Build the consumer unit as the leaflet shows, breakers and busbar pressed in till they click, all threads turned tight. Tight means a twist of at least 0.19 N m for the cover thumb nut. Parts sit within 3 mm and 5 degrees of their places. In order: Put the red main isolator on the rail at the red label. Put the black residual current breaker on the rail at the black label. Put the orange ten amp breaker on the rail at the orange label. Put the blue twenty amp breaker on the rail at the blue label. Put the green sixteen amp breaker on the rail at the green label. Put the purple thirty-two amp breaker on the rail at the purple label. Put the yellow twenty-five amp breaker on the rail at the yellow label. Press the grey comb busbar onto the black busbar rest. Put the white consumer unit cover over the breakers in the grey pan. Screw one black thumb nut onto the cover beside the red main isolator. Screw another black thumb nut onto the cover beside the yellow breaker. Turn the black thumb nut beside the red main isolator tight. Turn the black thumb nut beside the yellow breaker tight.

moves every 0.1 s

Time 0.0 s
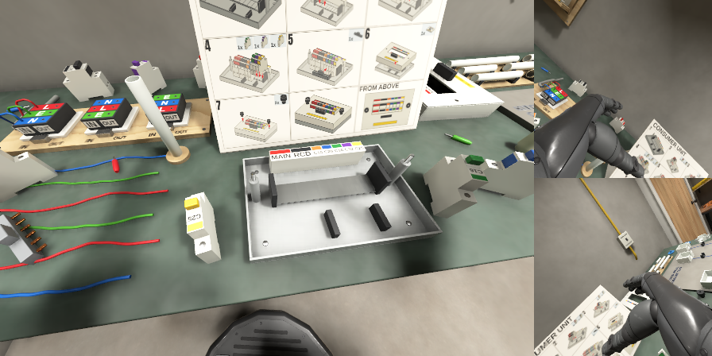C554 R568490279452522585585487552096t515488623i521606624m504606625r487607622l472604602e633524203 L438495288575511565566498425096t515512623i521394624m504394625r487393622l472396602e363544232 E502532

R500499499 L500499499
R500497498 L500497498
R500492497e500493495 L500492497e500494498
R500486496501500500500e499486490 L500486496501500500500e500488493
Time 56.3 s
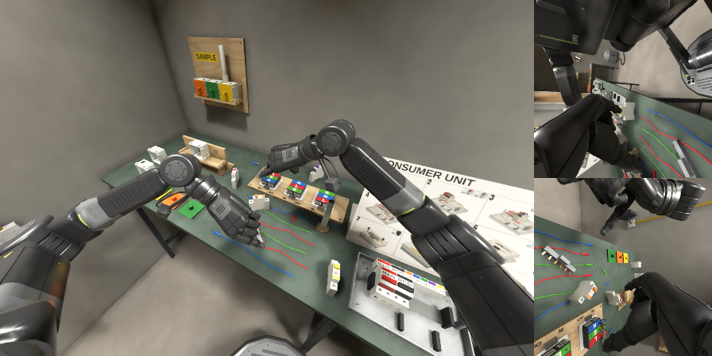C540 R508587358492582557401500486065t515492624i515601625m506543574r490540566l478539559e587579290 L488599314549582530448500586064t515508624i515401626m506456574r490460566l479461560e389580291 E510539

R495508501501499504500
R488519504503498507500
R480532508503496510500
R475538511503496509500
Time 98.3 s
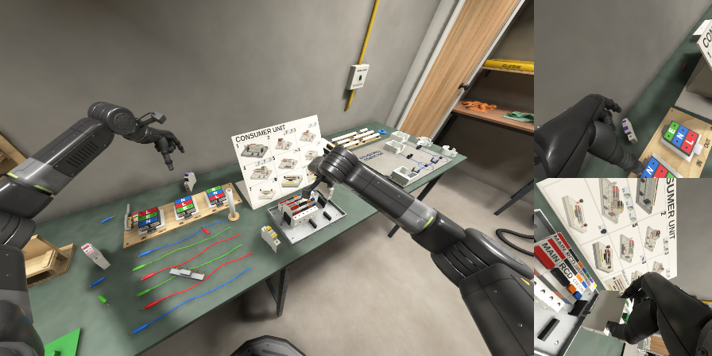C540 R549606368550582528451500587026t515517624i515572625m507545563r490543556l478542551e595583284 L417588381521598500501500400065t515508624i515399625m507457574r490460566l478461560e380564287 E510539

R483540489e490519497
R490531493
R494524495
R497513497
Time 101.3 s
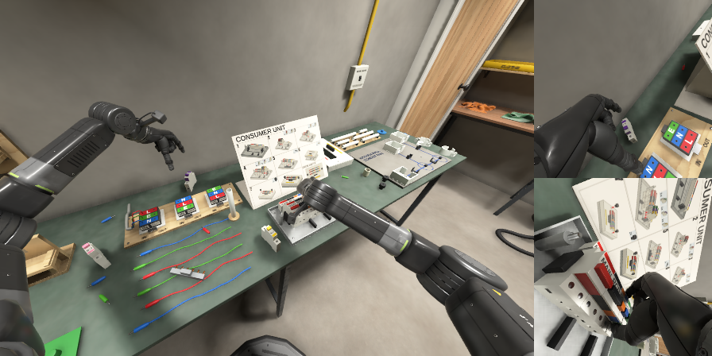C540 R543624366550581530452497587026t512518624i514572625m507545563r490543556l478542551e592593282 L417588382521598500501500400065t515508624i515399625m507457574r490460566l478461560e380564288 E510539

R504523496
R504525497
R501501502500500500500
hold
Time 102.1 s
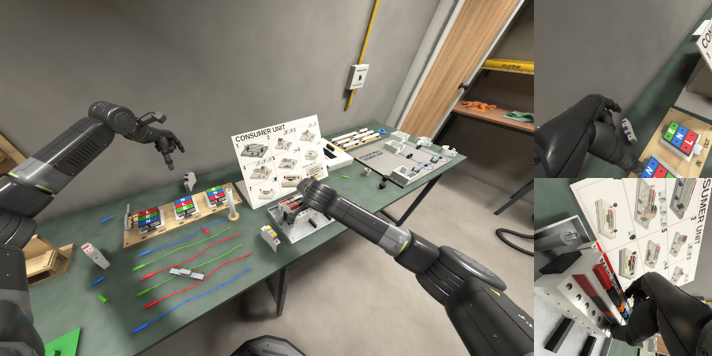C540 R542624366551580531452496588027t513516624i515571625m507545563r490543556l478542551e592593282 L417588382521598500501500400065t515508624i515399625m507457574r490460566l478461560e380564287 E510539

R502501500
R502500500
hold
hold
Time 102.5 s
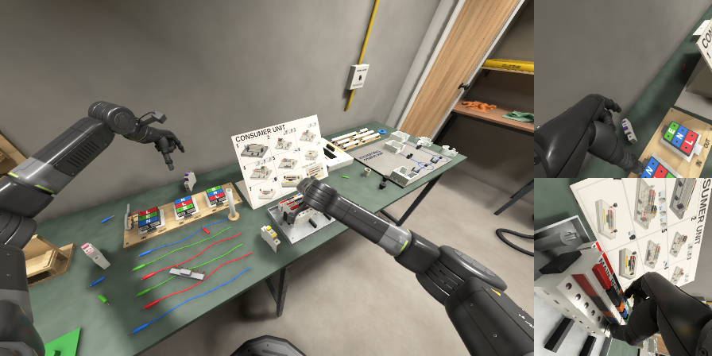C540 R542624366551581531452497588027t514516624i515571625m507545563r490543556l478542551e592593282 L417588382521598500501500400065t515508624i515399625m507457574r490460566l478461560e380564287 E510539

R502501499t500509499i501493499 L498508507
R502502498t499500500i499500500 L495519515
R503503498t500499500i500501500 L491531524
R503503498t500498500i500501500 L489537530
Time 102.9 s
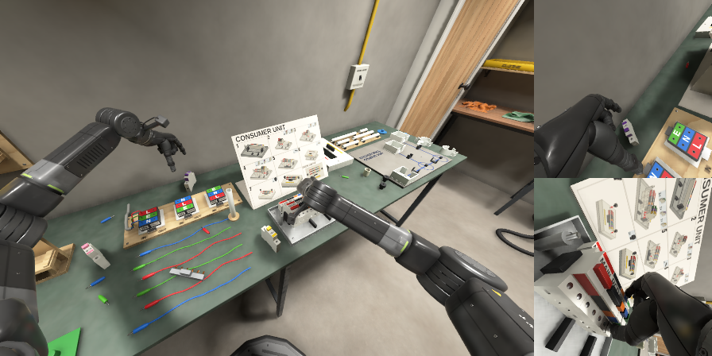C540 R543624365551581531452496588029t513515624i514573626m507545563r490543556l478542551e592593281 L415595387521598500500500400065t515508624i515399625m507457574r490460566l478461560e382566290 E510539

R503501497t501498500i501501500 L488540532500501501500
R503500497t501496500i500502500 L489537530
R503496498t502490500i500511499m500499504r500498504l500499503 L491530524
R502489498t503483500i501518499m500500506r500499503 L494521516
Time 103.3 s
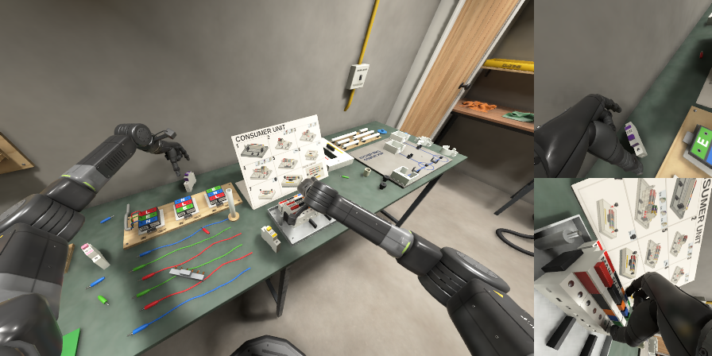C540 R543624365551581531452497588032t512514624i515575626m507545563r490543556l478542551e593593280 L411608397521598499499499400065t515508624i515399625m507457574r490460566l478461560e391571297 E510539

R501477498500500501500t503479499i501520499m500500506r500498507l501498506 L497510508
R497467495500499502500t501483499i500517500m500500506r500499505l500499504
R484467483501496507500t500492500m500499505r500500504l500500503
R469474469502493511500t500500501r500500502l500500502
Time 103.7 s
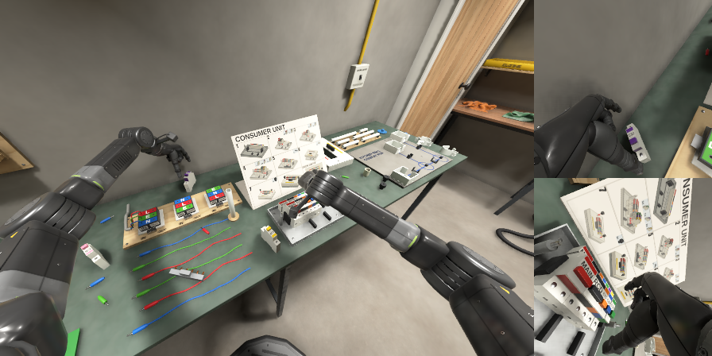C540 R541614362547582532450495587068t515489623i515602625m507544572r490541563l478540557e594590282 L410613401521598499499500400065t515508624i515399625m507457574r490460566l478461560e393572299 E510539

R458485458502491513500t500503501r500500502e501509494
R454493455500491513500m500500501e496511495
R452499456497491508500l501500501
R451502456494492504500r500499501
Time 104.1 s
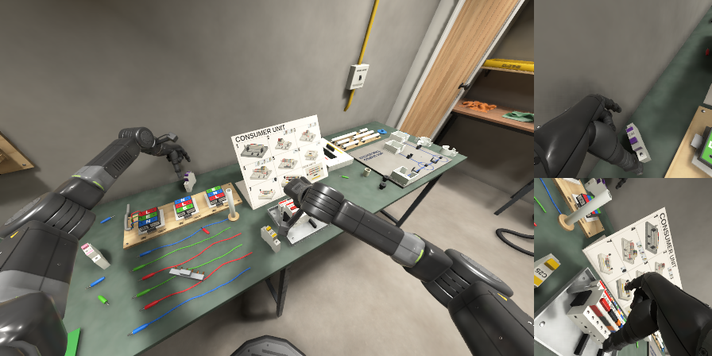C540 R522611347529588537442486580065t515492624i515602625m507544574r490541565l478540559e592594280 L409613401521598500500500400065t515508624i515399625m507457574r490460566l478461560e393572299 E510539

R452503458492494499500
R455504460491496496500
R464502468492498495500
R474502476494499496500
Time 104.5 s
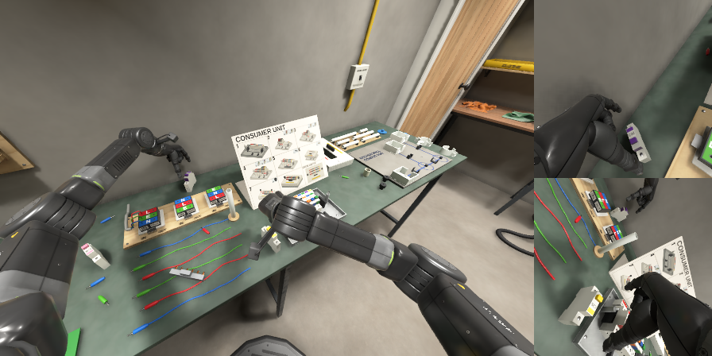C540 R505612331530591529436496577065t515492624i515602625m507544574r490540566l479540559e579597285 L410613401521598499500500400065t515508624i515399625m507457574r490460566l478461560e394572299 E510539

R487501487
R496500494499500499500
hold
hold
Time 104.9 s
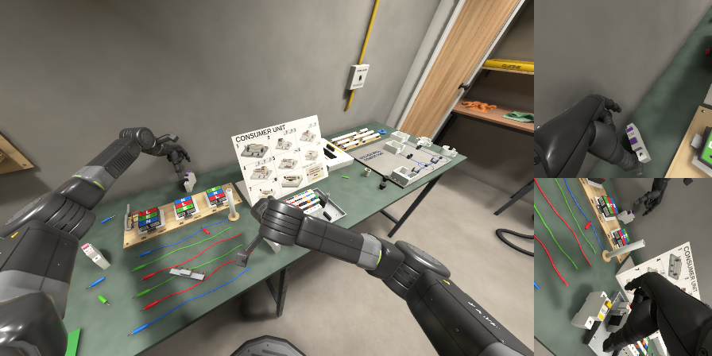C540 R502613328532591527436500577065t515492624i515602625m507544574r490540566l479540559e575597286 L410613401521598500500500400065t515508624i515399625m507457574r490460566l478461560e394572299 E510539

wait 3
L501498499
hold
hold
R511499512501500503500t500506500i500495500 L501498499
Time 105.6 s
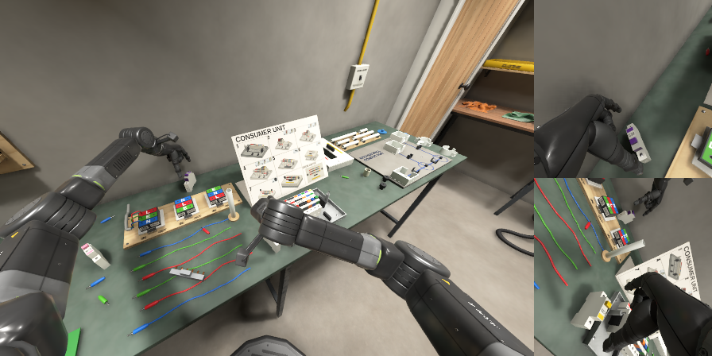C540 R502613328532591527436500577065t515493624i515601625m507544574r490540566l479540559e575597286 L410613401521598500500500400065t515508624i515399625m507457574r490460566l478461560e394572299 E510539

R523499526503501506500t500511500i500490500
R537499540505503508500t500511500i500489500e536498488
R546499546507504508500t500510500i500489500e538496486
R552499549505506505500t500503500i500496500
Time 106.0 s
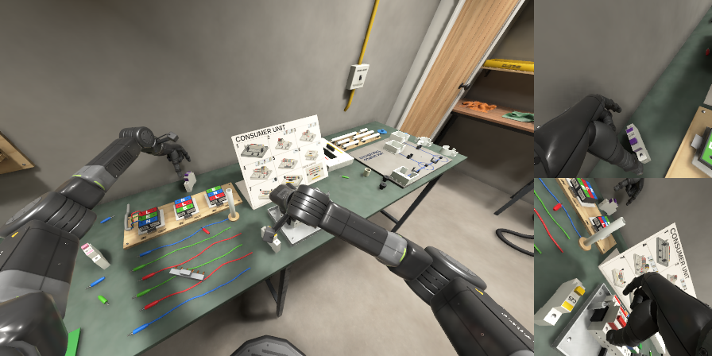C540 R513613342525592531439490579046t515505625i515588626m507544574r490540566l479540559e587596282 L410613401521598499500500400065t515508624i515399625m507457574r490460566l478461560e394572299 E510539

R553499546501507501500t500508500i500492500m500500498r500501498l500500499
R554499544497509496500t500503500i500498500m499500500r500501500l500499501
R552499539495509493500t500505500i500495500l500499500
R545498530494507493500t500499500i500501500m500500501r500500501l500500501
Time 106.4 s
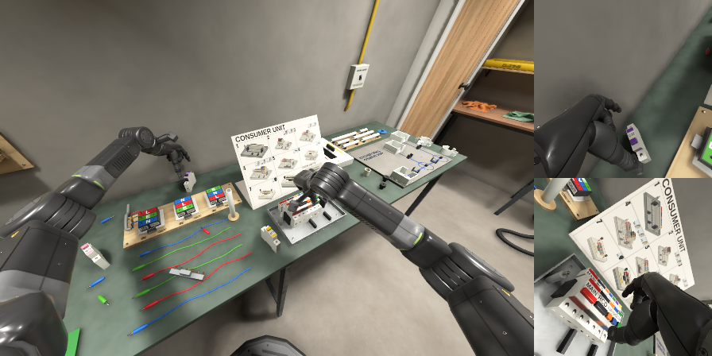C540 R536613361533591524449495586037t515511625i515582626m506544574r490541566l479539559e593591282 L410613401521598500500500400065t515508624i515399625m507457574r490460566l478461560e394572299 E510539

R534498519496504495500i500502500
R520498509498502497500
hold
hold
